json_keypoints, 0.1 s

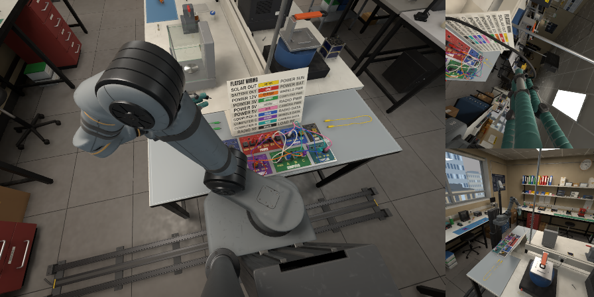R 402 155 1288, 52 -80 -30, 83 38 40, 15. Base. Camera 3 158 1708, 46 -8 -89, -17 -98 0
{"arm": {"points": [339.7, 250.9, 1324.0, 387.0, 148.0, 1280.4, 416.2, 161.5, 1294.6]}, "base": [0.0, 0.0, 0.000]}

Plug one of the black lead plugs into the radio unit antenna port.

{"arm": {"points": [313.7, 249.3, 1347.6, 372.7, 146.8, 1322.3, 395.3, 160.7, 1336.6]}, "base": [0.0, 0.3, 0.000]}
